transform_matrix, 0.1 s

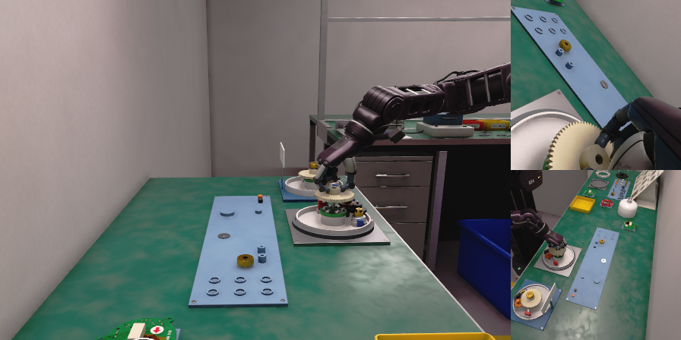R 424 -248 75, 3 -3 -100, 92 39 1, 12, tips 14 22 91, 14 55 92, 5 38 54, -8 35 49, -18 34 44. Base. Camera 445 591 332, 16 -96 -24, -99 -16 -1
matrix: -0.390 0.920 0.026 0.424 0.920 0.391 -0.034 -0.248 -0.042 0.010 -0.999 0.075; gripper: 0.012; thumb: 0.014 0.022 0.091; index: 0.014 0.055 0.092; middle: 0.005 0.038 0.054; ring: -0.008 0.035 0.049; little: -0.018 0.034 0.044
base: 0.000 0.000 0.000

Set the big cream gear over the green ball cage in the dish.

matrix: -0.390 0.920 0.027 0.424 0.920 0.391 -0.034 -0.248 -0.042 0.011 -0.999 0.069; gripper: 0.000; thumb: 0.014 0.024 0.089; index: 0.015 0.050 0.090; ring: -0.008 0.035 0.048; little: -0.017 0.034 0.044
